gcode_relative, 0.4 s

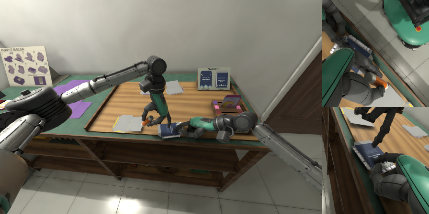R 483 26 762, -17 28 -94, 49 86 16, 0, tips 33 78 94, 29 113 120, 6 40 64, -10 37 58, -22 38 54. L 461 199 850, -21 62 -76, 6 78 62, 12, tips 16 -32 124, 21 -59 127, 4 -58 126, -20 -139 103, -20 -37 55. Base. Head 18 29. Camera 190 28 1205, 69 27 -67, 30 -95 -7

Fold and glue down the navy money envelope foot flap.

T1 G91 G1 X-6.1 Y-2.2 Z0.6
T1 M100 (index) 0.5 -1.5 1.3
T2 G91 G1 X4.1 Y-0.5 Z-23.1 A-0.1 B1.6 C-0.3 S0.0
